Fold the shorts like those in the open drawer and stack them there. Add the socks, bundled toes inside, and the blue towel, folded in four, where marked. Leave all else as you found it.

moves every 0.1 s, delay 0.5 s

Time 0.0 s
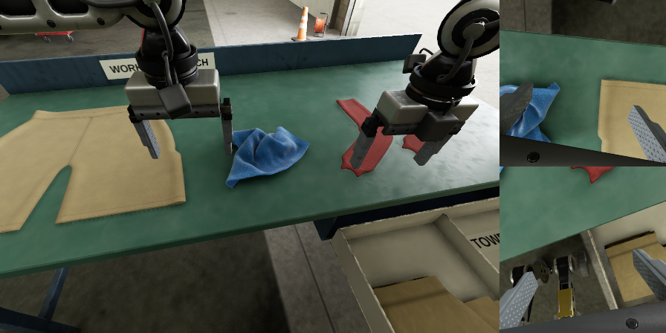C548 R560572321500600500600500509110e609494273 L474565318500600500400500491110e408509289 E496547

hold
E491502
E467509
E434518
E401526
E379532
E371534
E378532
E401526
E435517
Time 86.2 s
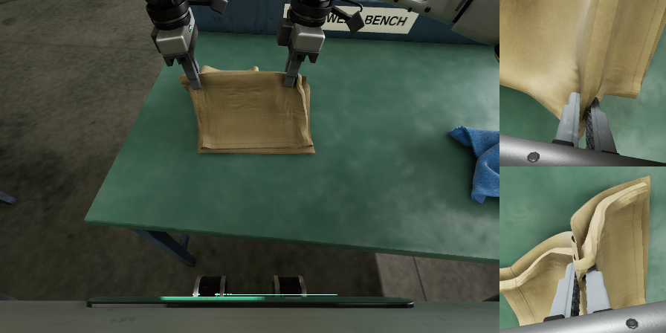C558 R518580357488599499506499400009e577527308 L468580355513599500505499400009e413518301 E500557

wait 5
R500492500 L500492500
R500483500 L500484500
R500475499 L499476499
R500472499 L499472499
R500471499 L500470499
R500471500 L500471499500499501500
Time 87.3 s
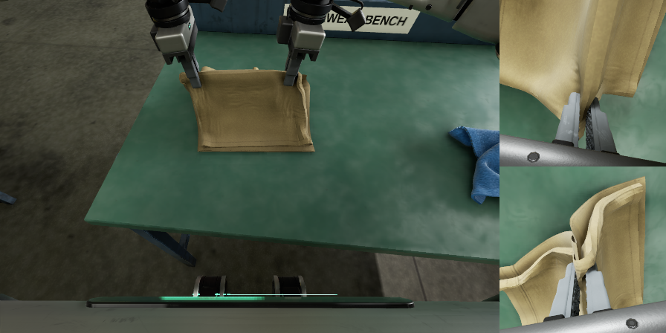C558 R518579357489599498506499400009e577527308 L468579355513599500505499400009e413518301 E500557

R500472500 L500473499e504484498
R501475499 L500474499
R501476499 L500476499
R500478499 L500478499
R499479498 L500479498
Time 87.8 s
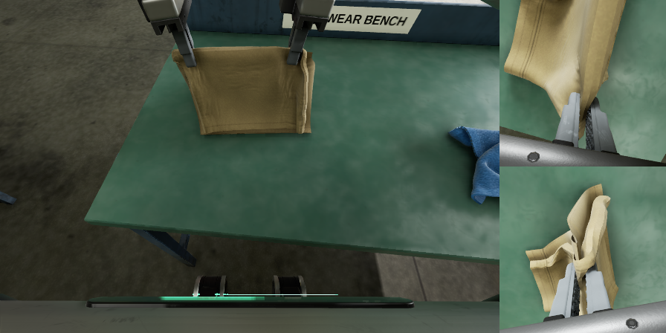C558 R518565357488599499506499400009e576521308 L468565354513599500505500400009e413512300 E500557

R500481497 L500481497
R501482493500501500500 L501482494500501500500
R502483489 L502483489
R504484484500501500500 L503483485500501500500
R504485480500501500500 L504484481
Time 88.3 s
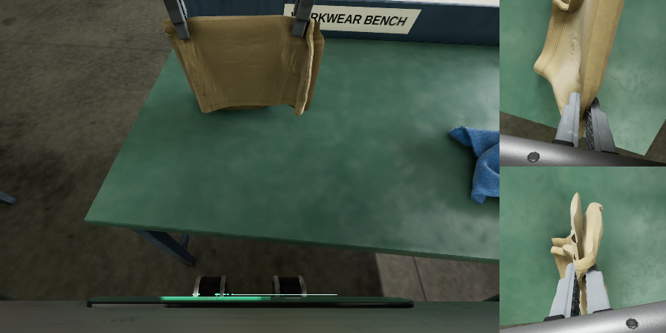C558 R518552357488599499506499400009e574514308 L468552354512599500506500400009e415506299 E500557

R505486476500501500500 L505486477500501500500
R505487473500501500500 L505487475500502500500
R505489474 L505489477
R504492478499501500500 L504492480
R504495484 L503494484
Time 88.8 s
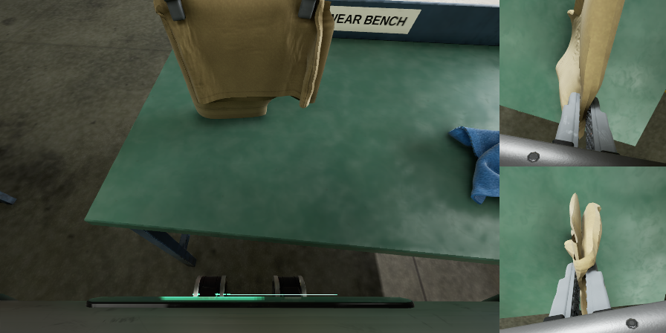C558 R520542351488599499504500400009e577510306 L469542348512599500505500400009e414501297 E500557

R503496488 L502495489
L501498494499501500500
R500499498
R500500500
hold
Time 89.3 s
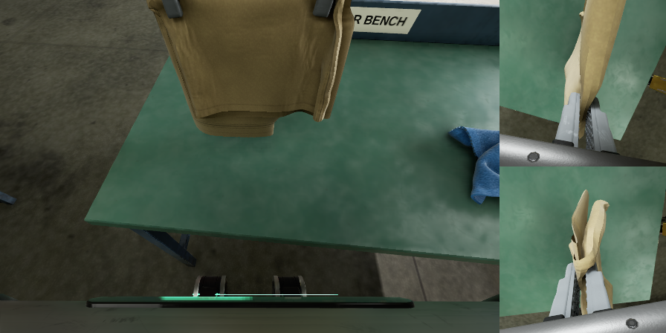C558 R522537338488599499503500400009e585508302 L472537336512599500503500400009e410498293 E500557

hold
hold
hold
hold
hold
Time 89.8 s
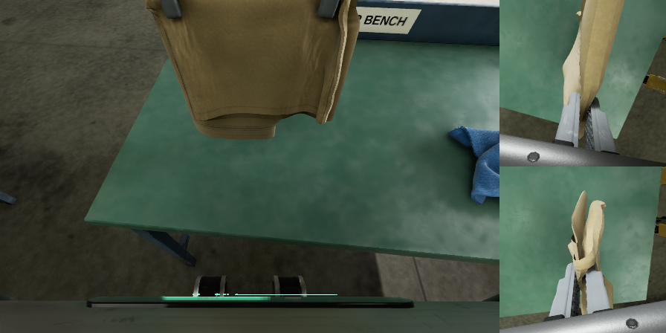C558 R523536335488599499503499400009e587507301 L473536334512599500502499400009e410497292 E500557

hold
hold
hold
hold
hold
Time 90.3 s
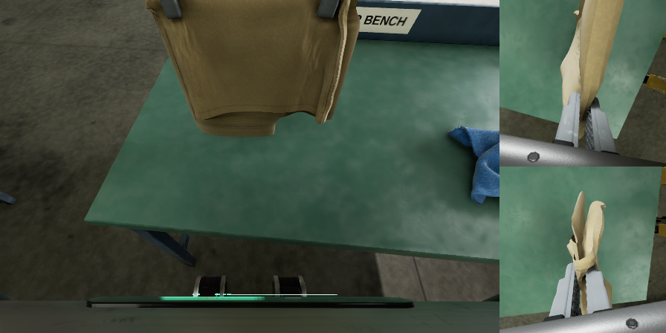C558 R523536335488599499503499400009e587507301 L473536334512599500502499400009e410497292 E500557

hold
B499500501
B496500503
B492500505
B488500508
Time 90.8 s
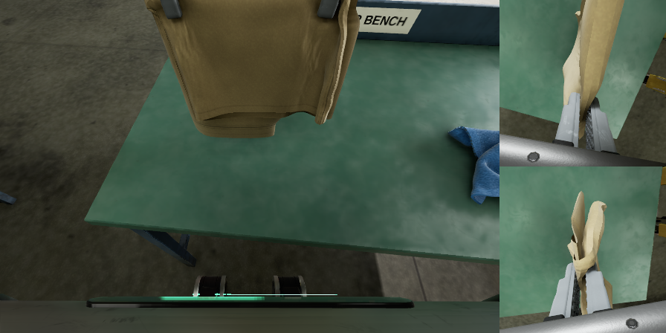C558 R523536335488599499503499400009e587507301 L473536334512599500502499400009e410497292 E500557

B484500512
B480500515
B476500517
B473499520
B470499523
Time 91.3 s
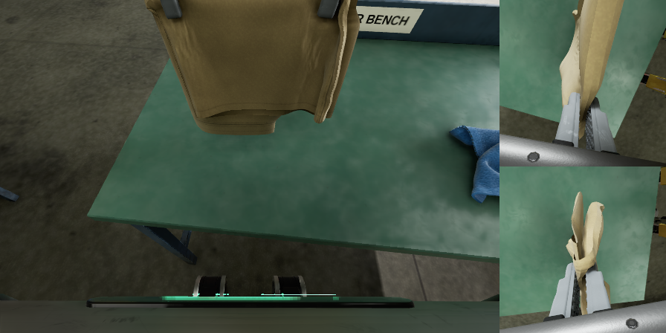C558 R523536335488599499503499400009e587507302 L473536334512599499502499400009e410497293 E500557

B466499525
B462499527
R499499499 B459499530
B456499533
B453499535
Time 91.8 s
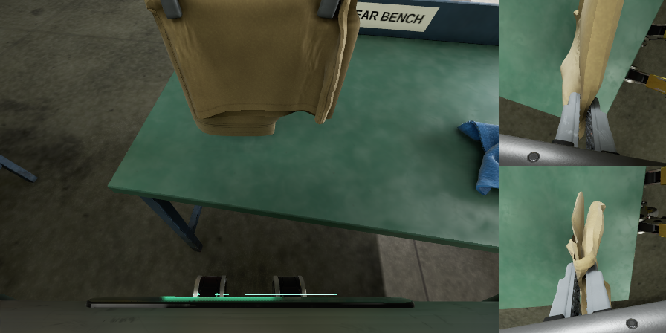C558 R523536335488599499503499400009e588507302 L473536334512599500502499400009e410497295 E500557

B450498537
B447498539
B444498541
L499499500 B442498542
B439497544
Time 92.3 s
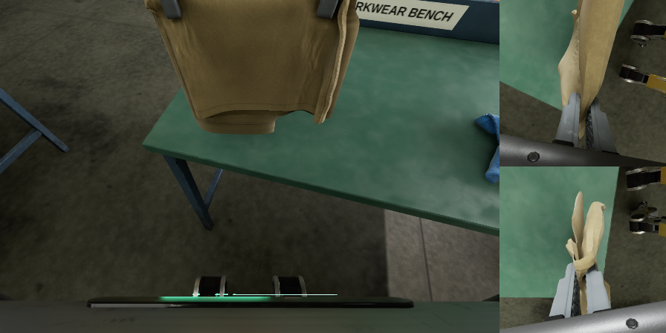C558 R523536335488599499502499400009e588507303 L473536334512599499502499400009e411497296 E500557

B437497546
B435497548
B434497549
B432497550
B430497551
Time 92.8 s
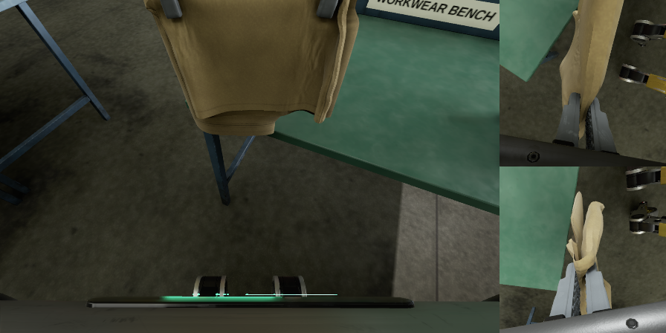C558 R523536335489599499502499400008e588507303 L473536334512599500502499400008e411497297 E500557

B429497552
B428496553
L500500499500499500500 B427496554
Le500496498 B427496554
B426496554
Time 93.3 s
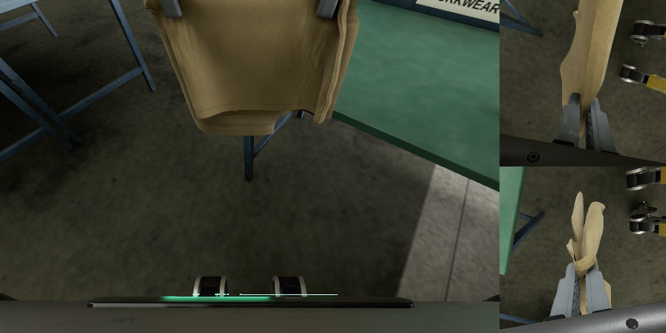C558 R523536335489599499502499400008e588507303 L472536334512599500502499400008e411497298 E500557

B426496555
L500499500 B426497555
B426497554
B426496554
B427496554
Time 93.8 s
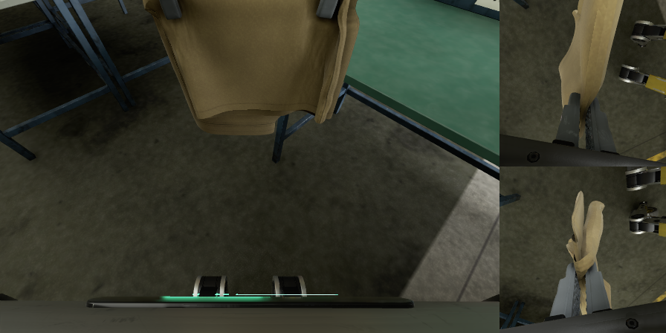C558 R523536335489599499502499400008e587507301 L472536334512599500503499400008e409496292 E500557

B428496553
B429497552
B430497552
B431497551
B433497549
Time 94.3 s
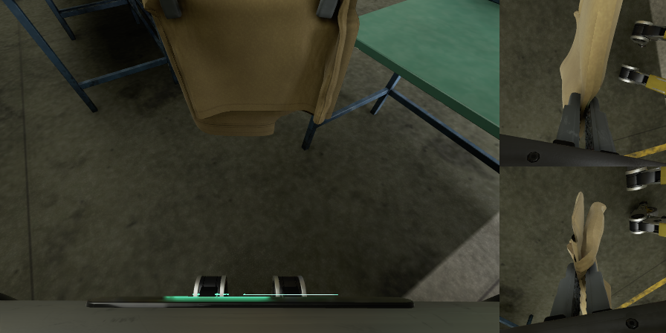C558 R523536335489599499502499400008e588507304 L472536334512599500503499400008e411496298 E500557

B435497548
B437497547
B439497545
B441498543
B443498541
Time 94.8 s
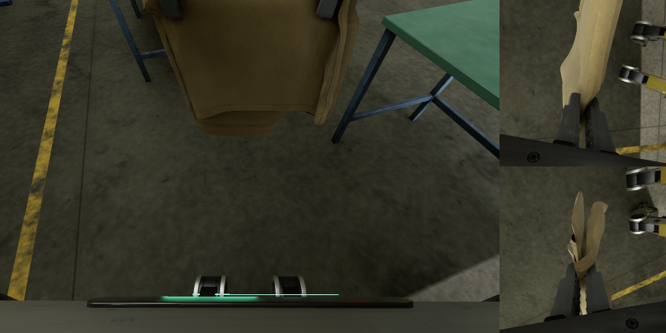C558 R523536335489599499502499400008e588507304 L472536334512599500503499400008e411496297 E500557

B446498540
B449498538
B452498535
B455499533
L501499500 B458499531
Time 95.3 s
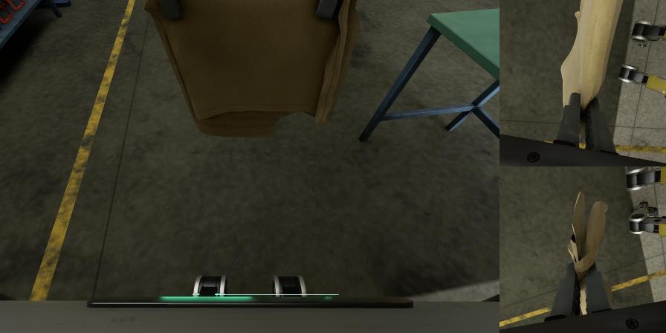C558 R523536335489599499502499400008e587507301 L472536334512599500503499400008e409496292 E500557

B461499529
B465499526
B468499523
L500500501 B472500521
R501500500 B476500518
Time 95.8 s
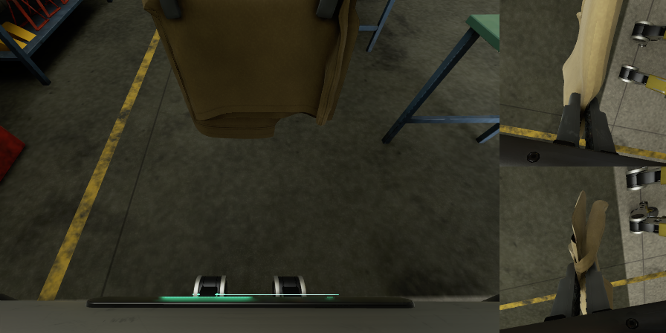C558 R523536335488599499502499400008e588507303 L472536334512599500503499400007e410496295 E500557

L500500501 B479500515
B483500512
B487500510
B491500507
B494500504
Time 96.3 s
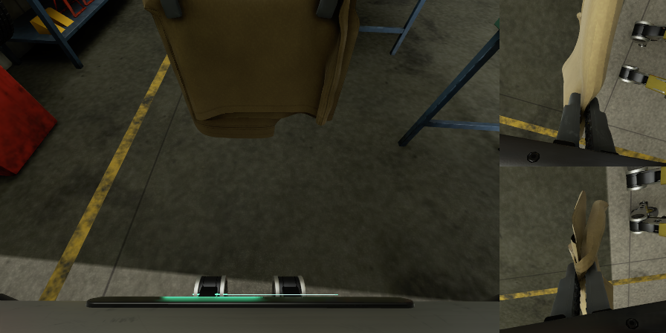C558 R523536335488599499502499400008e587507302 L473536334512599500503499400007e410496294 E500557

hold
B500500496
B501500490
B500500483
B500500477
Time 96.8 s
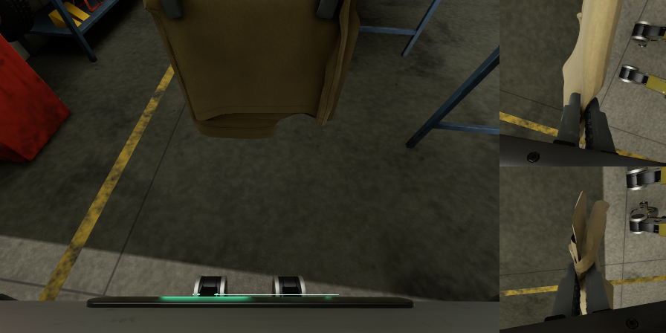C558 R523536335488599499502499400008e587507302 L473536334512599500503499400007e410496292 E500557

R502499499 B500500471
L501500500 B500500465
B500500460
B500500454
L500499500501501500500 B500500449
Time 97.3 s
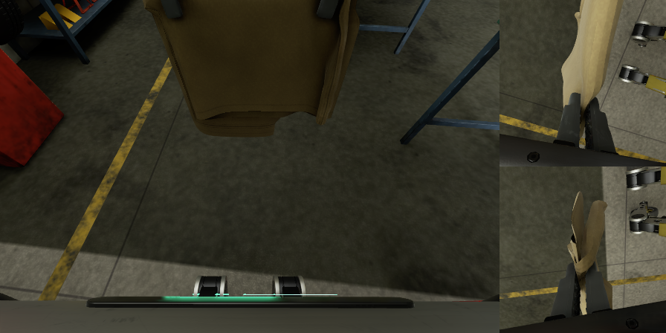C558 R523536335488599499502499400008e586507302 L473536334512599500503499400007e409496291 E500557

B500500444
L500499500500500500500 B500500440
R501500500500501500500 B500500436
B500500432
B500500428
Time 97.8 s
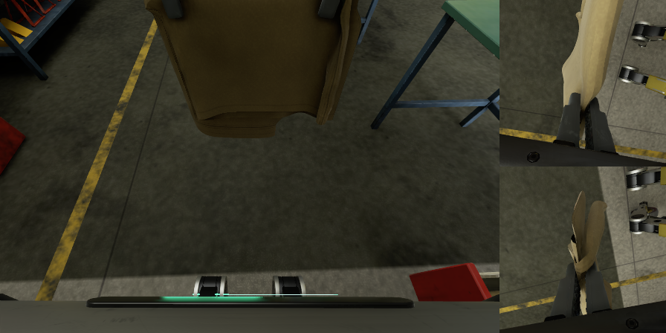C558 R523536335488599499502499400008e587507301 L473536334512599500502500400007e410496292 E500557

B500500425
B500500422
B500500420
B500500419
B500499418
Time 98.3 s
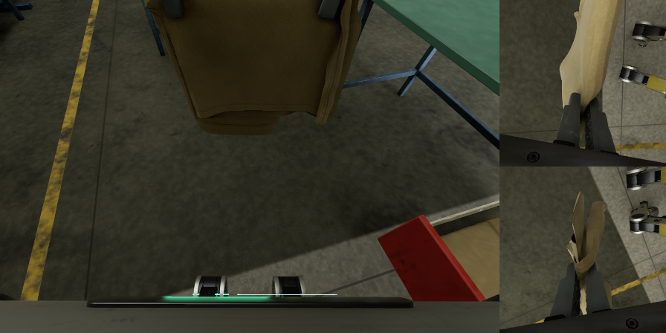C558 R523536335488599499502499400008e585507303 L473536334512599500502499400007e408496289 E500557

B500499417
B500500417
B500501417
B500500418
B500500419
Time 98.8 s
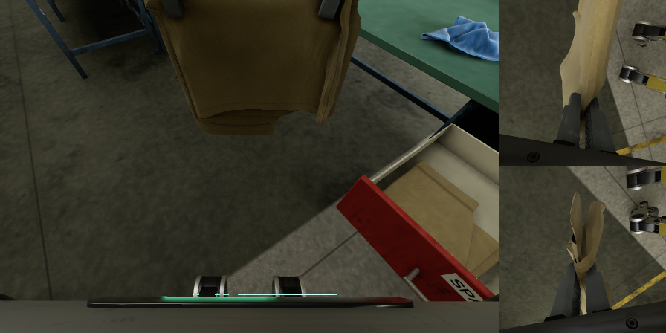C558 R523536335488599499502499400008e585508304 L473536334512599500503499400007e408496289 E500557

B500500421
B500500423
B500500425
B500500428
B500500432
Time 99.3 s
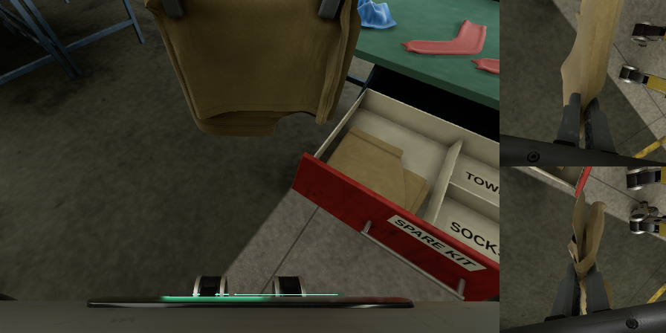C558 R523536335488599499502499400008e585508304 L473536334512599500503499400007e408496289 E500557

B500500436
B500500440
B500500445
B500500449
B500500454
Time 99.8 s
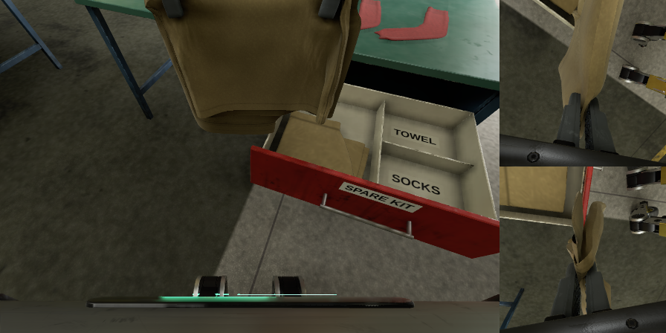C558 R523536335488599499502499400008e585508303 L473536334512599500503499400007e408496290 E500557

R500499500 B500500460
R499499500 B500500466
B500500472
B500500478
L499500500 B500500484
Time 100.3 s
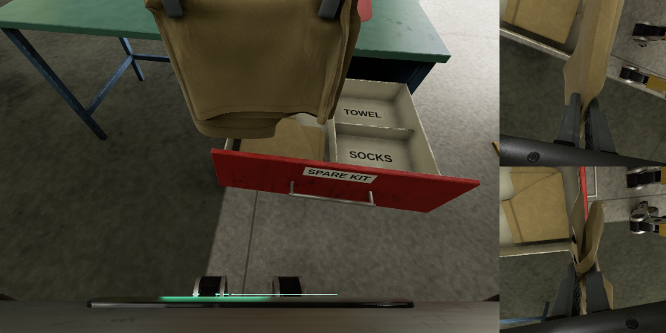C558 R523536335488599499502499400008e586508303 L473536334512599500503500400007e409496290 E500557

L498500499500500500500 B500500490
R499500500
hold
L500499500
R501499500500500500500
